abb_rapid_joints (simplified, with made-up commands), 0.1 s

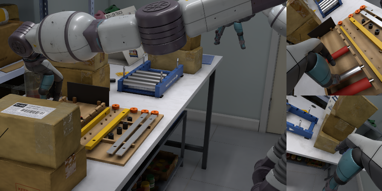R joints -19 22 52 137 44 -81 5, 304 -562 167, 0 0 -100, 94 -34 0, 119, tips 21 -14 152, 30 130 154, 6 130 155. L joints 84 42 -74 56 102 -77 -85, 803 371 103, 1 19 -98, 4 98 19, 17, tips 21 -32 153, 23 -84 154, 9 -54 93. Torso joints 516. Base. Camera 146 1513 617, 26 -90 -34, -96 -29 3
T_ROB_R: MoveAbsJ [-18.8,22.3,52.1,137.5,44.1,-80.6,5.3], v10, fine, tool0;
T_ROB_R: g_MoveTo 119.0;
T_ROB_R: Set_thumb [21.3,-13.6,151.9];
T_ROB_R: Set_index [29.9,129.6,153.6];
T_ROB_R: Set_middle [5.8,130.3,154.5];
T_ROB_L: MoveAbsJ [84.4,41.7,-73.9,55.9,101.9,-76.7,-84.7], v10, fine, tool0;
T_ROB_L: g_MoveTo 17.2;
T_ROB_L: Set_thumb [21.2,-31.6,153.1];
T_ROB_L: Set_index [23.0,-84.2,154.5];
T_ROB_L: Set_middle [8.9,-54.3,92.7];
Set_torso [515.9];
Set_base [0.0,0.0,0.0];

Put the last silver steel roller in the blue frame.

T_ROB_R: MoveAbsJ [-18.8,22.2,52.2,137.5,44.1,-80.6,5.2], v10, fine, tool0;
T_ROB_R: Set_thumb [21.2,-13.5,151.9];
T_ROB_R: Set_index [30.0,129.5,153.6];
T_ROB_R: Set_middle [5.7,130.2,154.5];
T_ROB_L: MoveAbsJ [83.7,41.1,-73.9,54.4,101.2,-76.1,-86.0], v150, fine, tool0;
T_ROB_L: Set_thumb [21.0,-31.6,153.0];
T_ROB_L: Set_index [23.0,-84.1,154.4];
T_ROB_L: Set_middle [8.9,-54.2,92.5];
Set_base [-0.1,0.0,0.0];
